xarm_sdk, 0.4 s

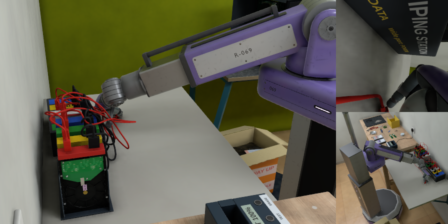R 362 -523 18, -67 -28 -68, 42 -90 -4, 1, tips 15 33 122, 16 62 122, 6 36 86, -9 31 79, -18 32 70. Base. Camera 914 566 604, -52 -74 -43, -82 57 2
arm.set_servo_cartesian([362.1, -522.5, 17.7, -176.7, 46.7, 27.5])
arm.set_gripper_position(8)
arm.move_thumb(14.6, 33.1, 122.2)
arm.move_index(15.8, 61.8, 122.2)
arm.move_middle(6.4, 36.0, 86.3)
arm.move_ring(-8.7, 31.0, 78.8)
arm.move_little(-18.2, 32.2, 70.3)
base.move(0.0, 0.0, 0.0)

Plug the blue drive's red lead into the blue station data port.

arm.set_servo_cartesian([359.7, -516.2, 30.8, -184.7, 46.6, 21.7])
arm.set_gripper_position(2)
arm.move_thumb(15.5, 33.5, 121.5)
arm.move_index(15.2, 61.4, 122.1)
arm.move_middle(6.4, 36.0, 86.4)
arm.move_ring(-8.7, 30.9, 78.4)
arm.move_little(-17.9, 32.5, 70.9)
base.move(-0.1, 0.2, 0.0)
